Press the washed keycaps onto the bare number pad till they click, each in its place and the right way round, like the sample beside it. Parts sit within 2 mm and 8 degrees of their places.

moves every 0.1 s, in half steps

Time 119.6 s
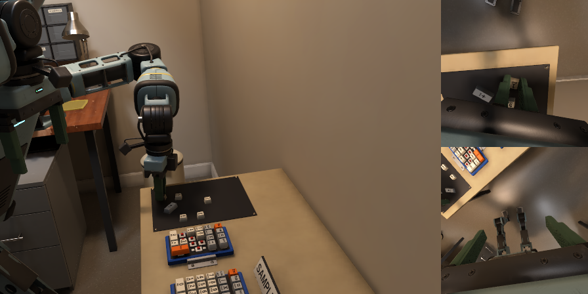C524 R419571410499600500478500402110e398531337 L453637483491600501512500599016e441562556

L500484500500500500497
L502470498500500500497
L507466483500496500497
L513472463500492500500
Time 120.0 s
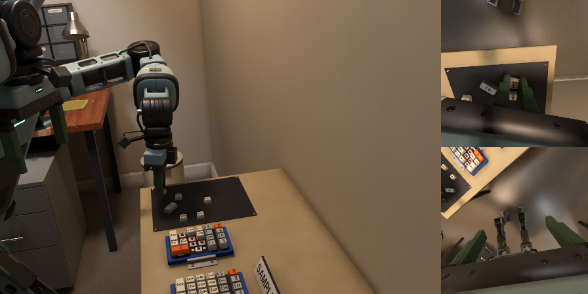C524 R419571410499600500478500402110e398531337 L454631480491600501510500599016e441560555

L523480436500488500500
L531484415500486500500e541488420
L532490407500484502500e540490410
L534492405500482500500e534492409
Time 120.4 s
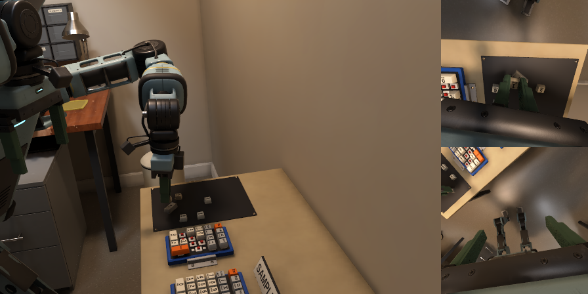C524 R419571410499600500478500402110e398531337 L460628462490599500499500600016e449557540

L532498405500482500500
L532500407500484500500
L532502411500484500500
L531502417498484498500
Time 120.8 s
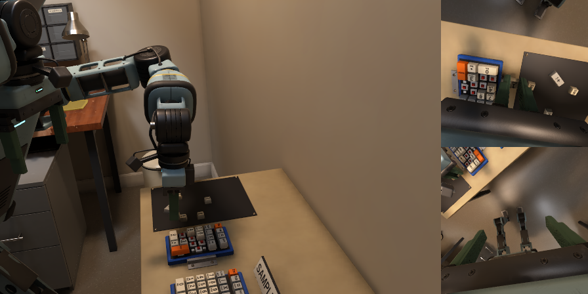C524 R419571410499600500478500402110e398531337 L466628442490599499487499599016e454558520

L522504434498488498500
L514502455500492500500
L508500479500496500500
L503502494
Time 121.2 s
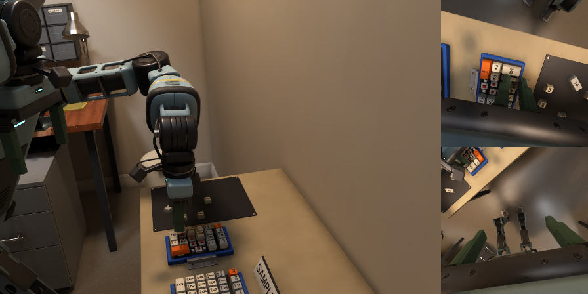C524 R419571410499600500478500402110e398531337 L469628434490600499482500598016e454560509

hold
hold
L500508502
L500514502
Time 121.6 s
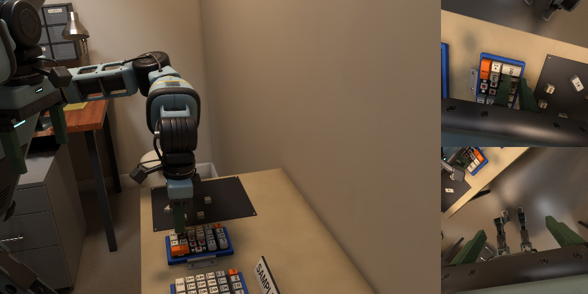C524 R419571410499600500478500402110e398531337 L469630434490600498482500598016e454560509

L500512500
L500506500500500500506
hold
L500500500500500498500
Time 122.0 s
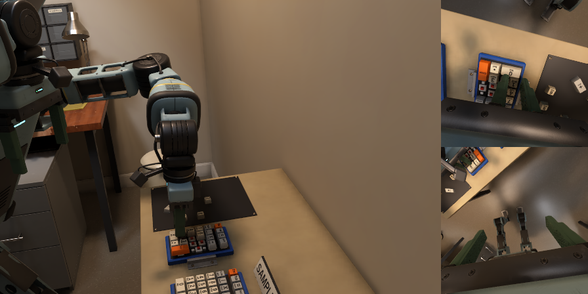C524 R419571410499600500478500402110e398531337 L469631434490600498482500598022e454561509

L506494499501500490500
L510490501502500482500e498474496
L506492501503500486500
hold
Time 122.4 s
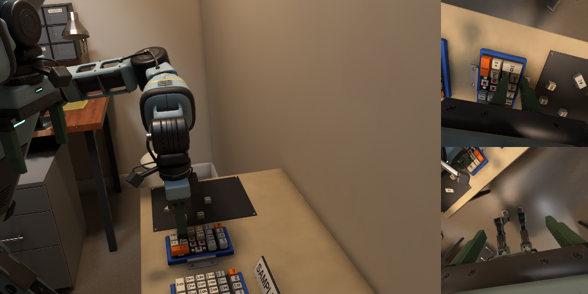C524 R419571410500600500478500402110e398531337 L471629434500600500482500598022e454558509

hold
L500502500500500500486
hold
hold
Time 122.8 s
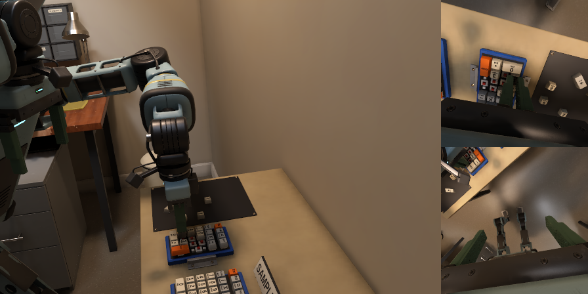C524 R419571410499600500478500402110e398531337 L471629434500600500482500598007e454558509

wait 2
L500508500
L500516500
L500524500
L500532500
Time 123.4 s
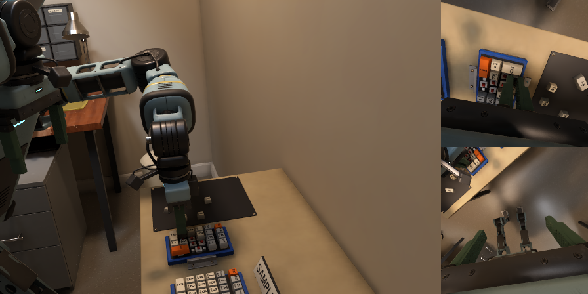C524 R419571410500600500478500402110e398531337 L470631434500600500482500598007e454558509

L500532500
hold
hold
L500510500
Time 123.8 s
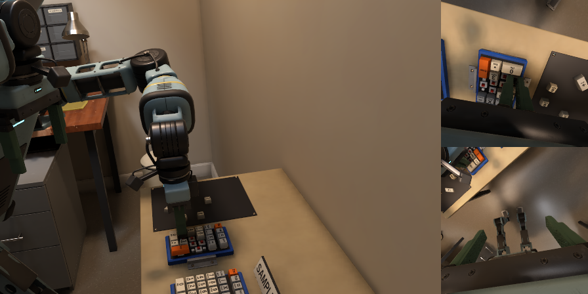C524 R418571410500600500478500402110e398531337 L470631434500600500482500598007e454559509

L500490504500500502515
L495484516497490510500
L489484533496474518500
L481492556495458514500
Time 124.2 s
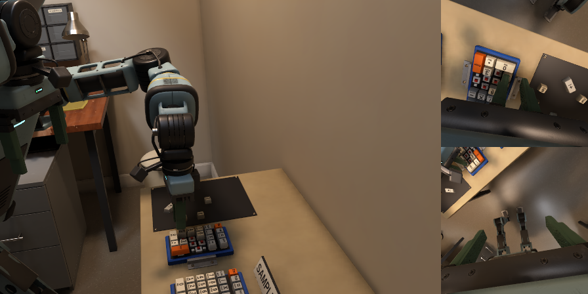C524 R419571410499600500478500402110e398531336 L469629439492600497469500595022e454559513

L478494572497444506500e491484583
L475496580498438502500
L471500581500438500500
L473508577500440500500
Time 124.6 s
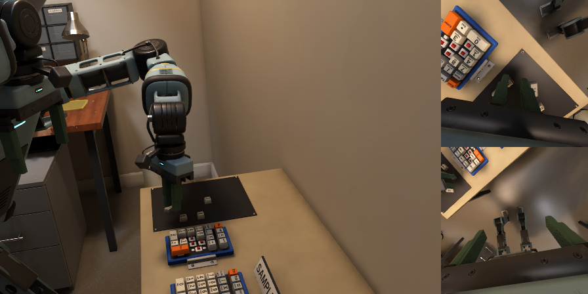C524 R419571410500600500478500402110e398531337 L463628456494600493431501572022e451556532

L476516570500444502500
L483520556500456502500
L487518539500470500500
L494510521502484500500
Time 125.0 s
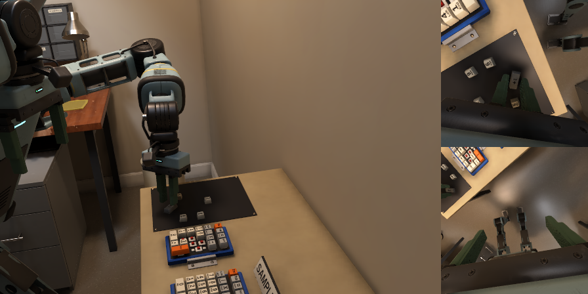C524 R419571410499600500478500402110e398531337 L460632467496600491413501549022e446557545

hold
hold
L500520498e503502494
L500536500
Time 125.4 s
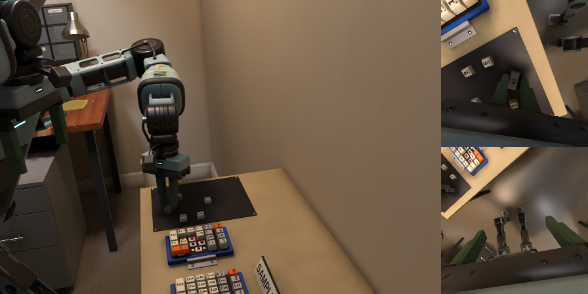C524 R419571410500600500478500402110e398531337 L460635467496600492412500548022e446557545

L500530500
L502510500500500500493
hold
L500500500
L500500500500500500496
L500498500
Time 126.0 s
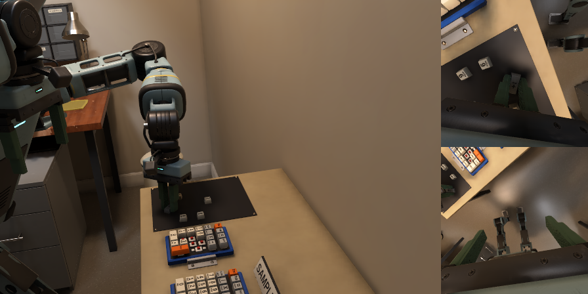C524 R419571410499600500478500402110e398531337 L460637467496600492412500548017e447559545

L498484500
L500470496
L507466483500508500500
L515472465500520500500
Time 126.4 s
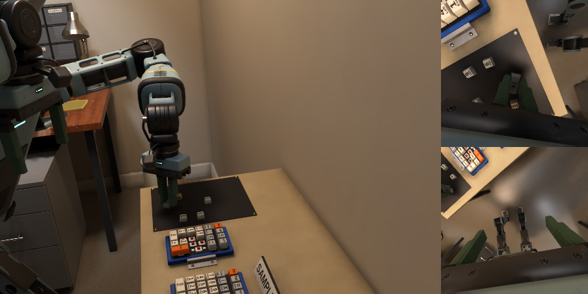C524 R419571410499600500478500402110e398531337 L461632466495600492413500550017e447557544

L525480440500534500500
L533484421500544500500
L536490411500548500500e526498403
L538494408500550498500e519506400
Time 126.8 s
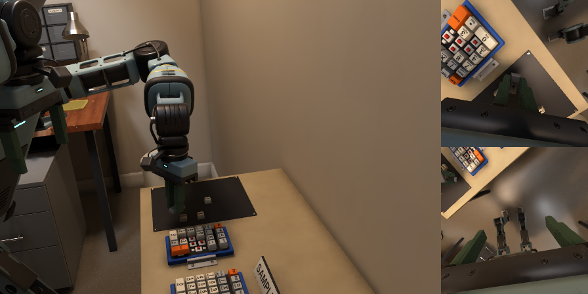C524 R419571410499600500478500402110e398531337 L467628450492600494432500573017e452556528

L538498410500550498500e515512398
L537500412500550500500
L537500414500548498500
L533504421500544498500
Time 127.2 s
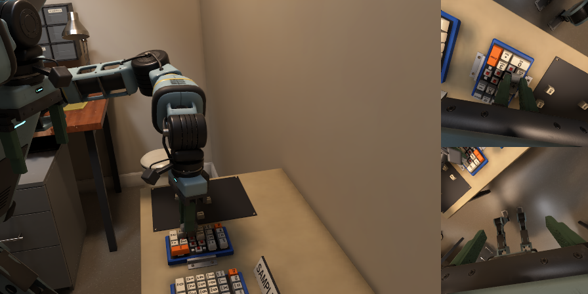C524 R419571410499600500478500402110e398531337 L474628431491599497463500593017e454560505

L527502437500534498500
L516502458500524498500
L510502479498512498500
hold
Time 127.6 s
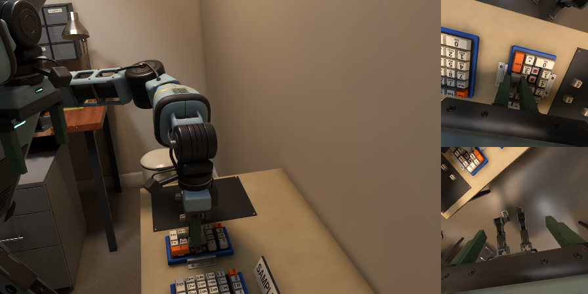C524 R419571410499600500478500402110e398531337 L478629421491600498482500598017e453563493

L502500502500500500500
L500500502
L500502500
L500512500
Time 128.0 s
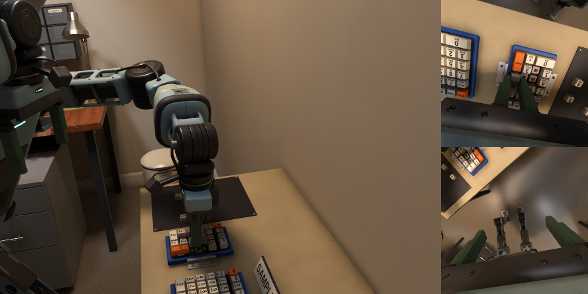C524 R419571410499600500478500402110e398531337 L478629421491600498482500598017e453563493

L500522500
L500518500
L500508500500500500510
L500502500500500500505
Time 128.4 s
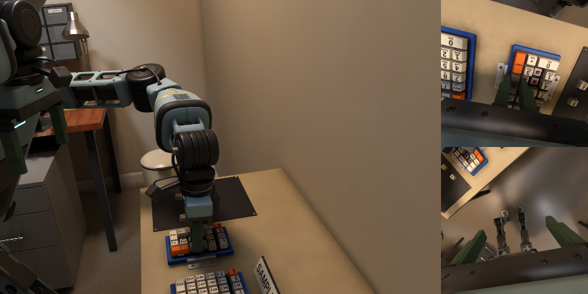C524 R419571410499600500478500402110e398531337 L479632421491600498482500598019e453565493

hold
hold
L500498500
L502490500
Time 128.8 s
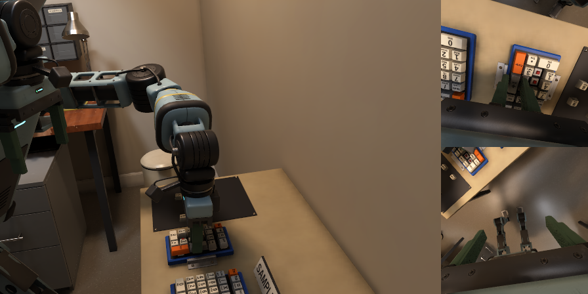C524 R419571410499600500478500402110e398531337 L479632421491600498482500598022e453565493

L504484502500500498500
L506486501501500490500
L506492501502500482500
L504496500503500486500
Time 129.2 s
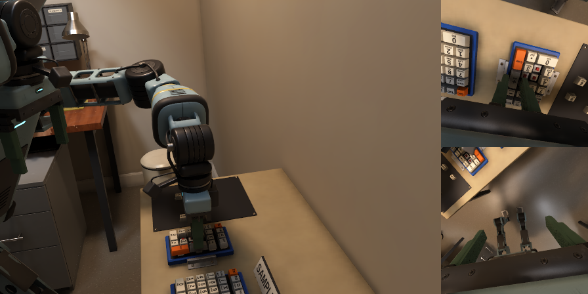C524 R419571410499600500478500402110e398531337 L480629421498600499482501598022e453562494

hold
hold
L500500502500500500486
hold
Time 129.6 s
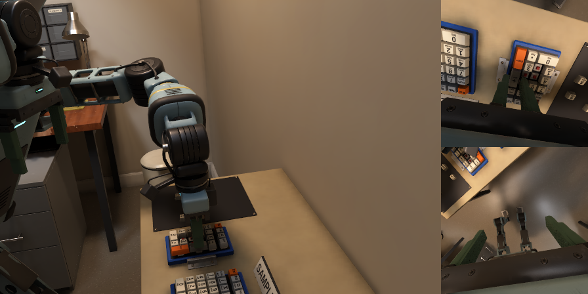C524 R419571410499600500478500402110e398531337 L480629421500600500482500598013e453561494

L500500500
hold
L500502500
L500508500
L500516500
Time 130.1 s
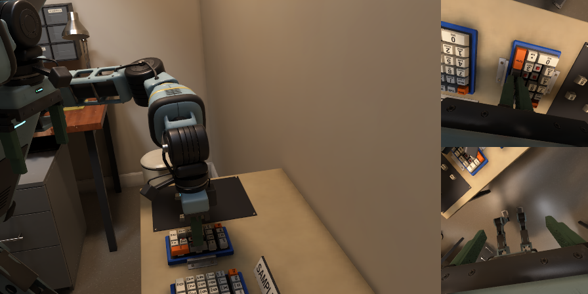C524 R419571410499600500478500402110e398531337 L480630421500600500482500598006e453562494

L500524500
L500530500
L500532500
hold
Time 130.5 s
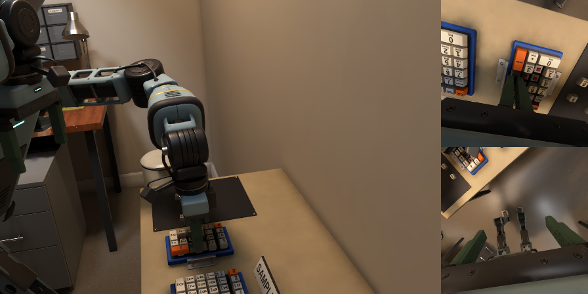C524 R418571410500600500478500402110e398531337 L480631421501600499482501598006e453562494

hold
L500510500
L500490504500500504517
L496484518499502510500
L489484539495502516500
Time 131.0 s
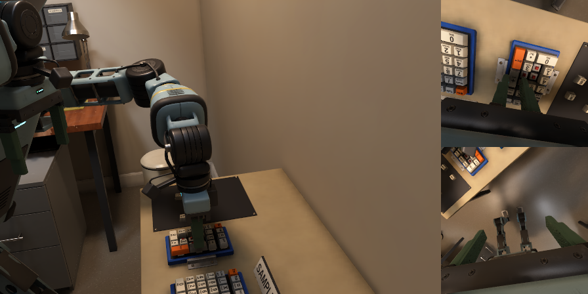C524 R419571410499600500478500402110e398531337 L480629423497600500482500598023e453562495

L482492566497504514500e508494570
L475496586499506506500e506484592
L472496595500508502500e501484600
L470498597500508500500e495488601
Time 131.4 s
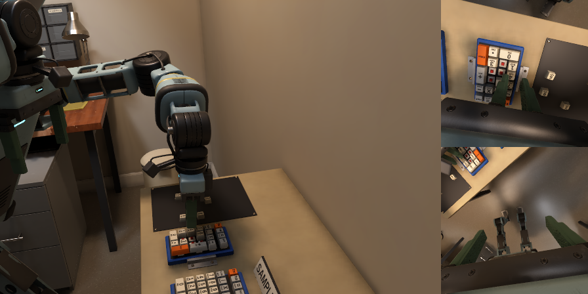C524 R419571410499600500478500402110e398531336 L476628437491600498486501599023e454560513

L472500597500506500500e489492599
L472500597500506500500e482490596
L472498597500506500500
L472500597502508502500
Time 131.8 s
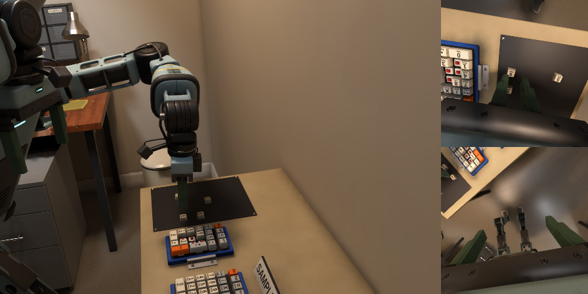C524 R419571410500600500478500402110e398531337 L469628461491600498491501600023e450558535

L474508593502508502500
L477516584500506500500
L482520566500504500500
L486518545
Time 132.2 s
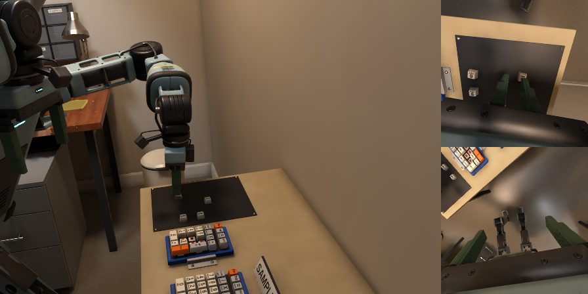C524 R419571410499600500478500402110e398531337 L464631479491600499496501600023e443560551

L494512523
hold
hold
hold
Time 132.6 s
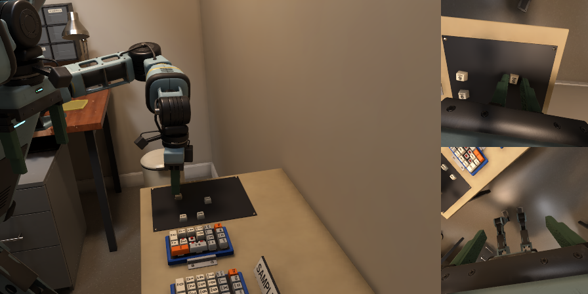C524 R419571410499600500478500402110e398531337 L463632482491600499496500600023e442561554

L500518500500502500500
L498532500e505510492
L498526500e503502494
L500510498500502500500e502502498
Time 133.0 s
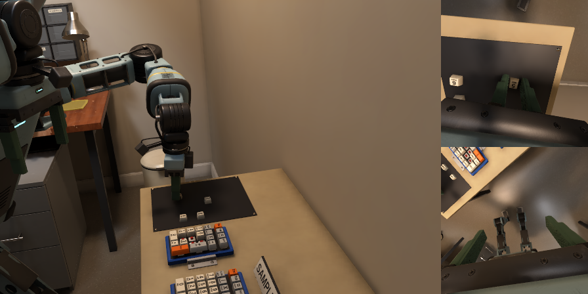C524 R419571410499600500478500402110e398531337 L463637482491600499497500600023e443562553

Le502504498
hold
hold
L500498500500498500492
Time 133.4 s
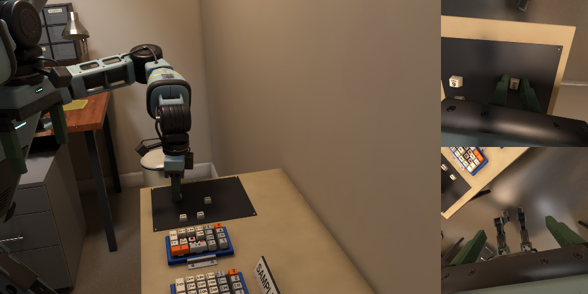C524 R419571410500600500478500402110e398531337 L463637482491600500498500600023e443562553

hold
L500500500500500500500
L500500500500500500496
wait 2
L500498500
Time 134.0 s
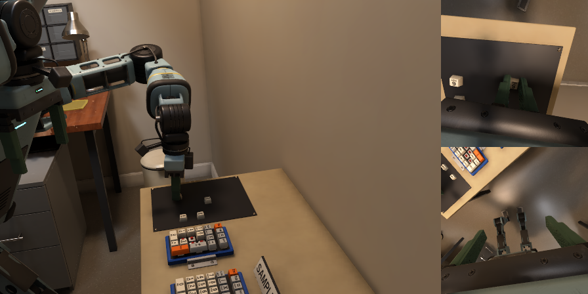C524 R419571410499600500478500402110e398531337 L463637482491600500497500600016e443562553

L500484500
L502470498
L504468482
L509474461500498500500
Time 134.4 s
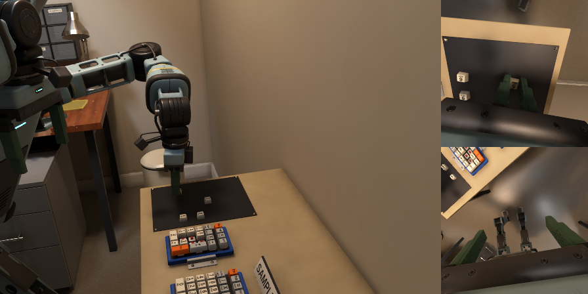C524 R419571410499600500478500402110e398531337 L463632480491600499497500600016e443560552

L516478432500494500500
L522482410500492500500e537484418
L523488400500492500500
L523494400500490500500
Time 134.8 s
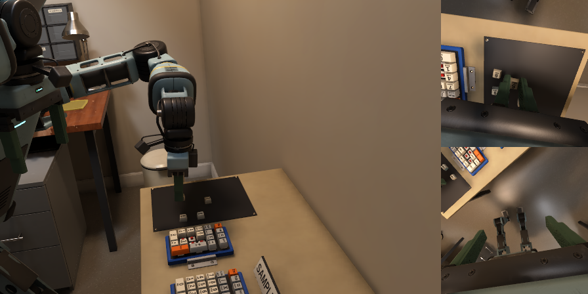C524 R419571410500600500478500402110e398531337 L468628462491600499492500600016e450558536

L522500402500490500500
L524500402498492498500
L522500404498492498500
L520502412500492500500e506506407
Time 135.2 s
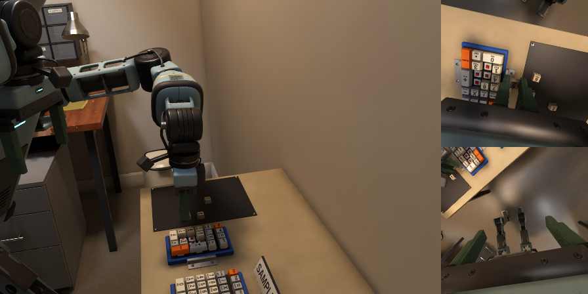C524 R419571410499600500478500402110e398531337 L472628441490600498485500599016e454560516

L516502430500494500500e500500428
L512504453e498502452
L506504477500498500500e498504478
L501502494500498500500
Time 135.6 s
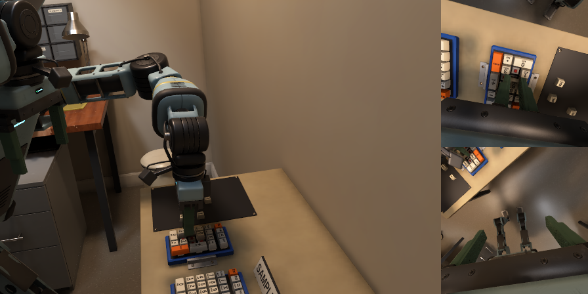C524 R419571410499600500478500402110e398531337 L474628430490600498482500598016e454560504

hold
hold
L500508500
L500516500
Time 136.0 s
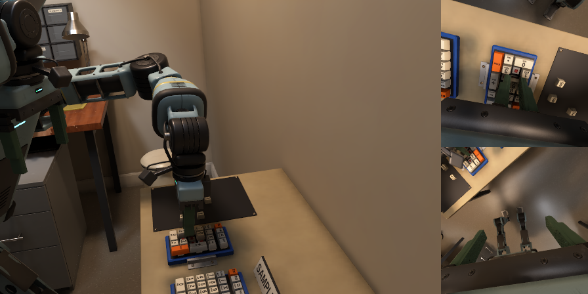C524 R419571410500600500478500402110e398531337 L475629430491600498482500598016e454561504

L500514502
L500506502500502500510
L500500500500500500506
L500500500500500500500
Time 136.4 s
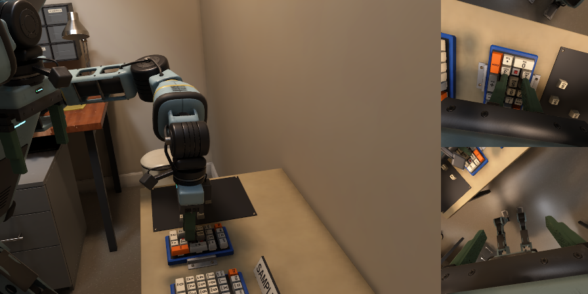C524 R419571410499600500478500402110e398531337 L475631430490600498482500598026e454562504

hold
hold
hold
hold
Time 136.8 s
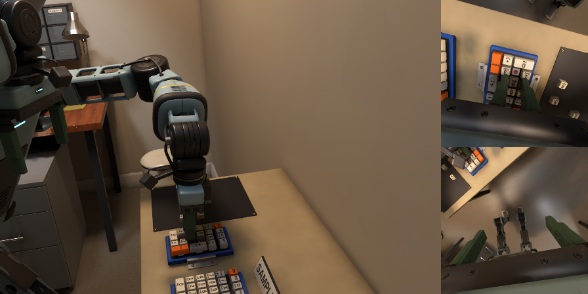C524 R419571410499600500478500402110e398531337 L475631430490600498482500598022e454562504

hold
L500500500500500498500
L506496499501500490500
L510490501502500482500
L506492501503500486500
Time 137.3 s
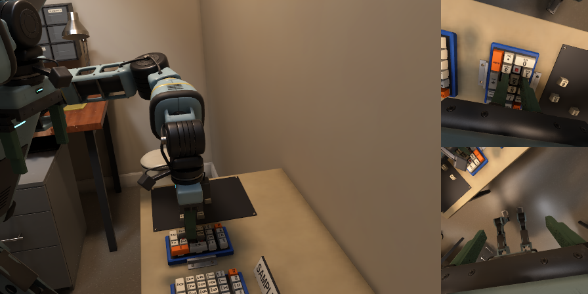C524 R419571410499600500478500402110e398531337 L476630430497600499482500598022e454560504

hold
L502500500
L502500500500500500486
hold
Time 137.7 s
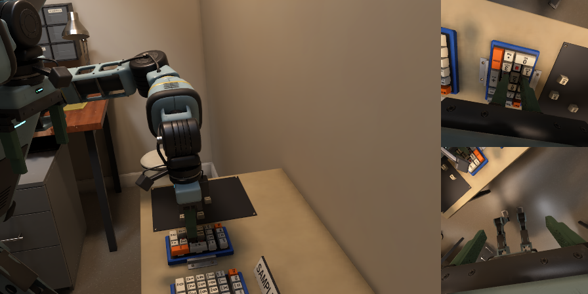C524 R419571410499600500478500402110e398531337 L476629430500600500482500598022e454559504

hold
hold
L500502500
L500508500
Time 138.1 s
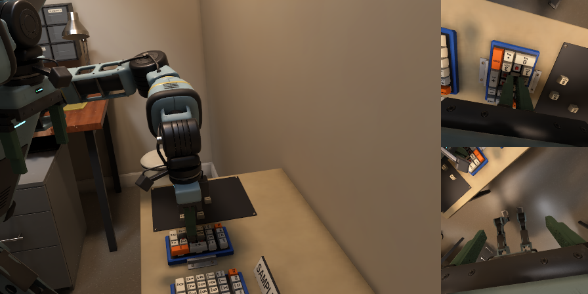C524 R419571410499600500478500402110e398531337 L476630430500600500482500598007e454559504

L500516500
L500524500
L500530500
L500532500
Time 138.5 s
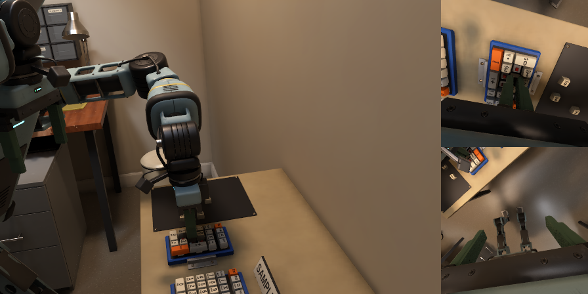C524 R418571410500600500478500402110e398531337 L476631430501600499482501598007e454560504

L500532500
hold
hold
L500510500
L500490502500500502516
